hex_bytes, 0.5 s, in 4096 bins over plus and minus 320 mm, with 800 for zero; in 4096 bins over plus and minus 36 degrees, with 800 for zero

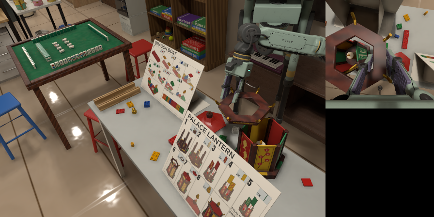R 197 635 778, -28 91 -30, -71 2 71, 33. Base. Camera 891, -7 65 76, 99 11 0

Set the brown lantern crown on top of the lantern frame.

7FF5EC8D883E86968FFF0800800800
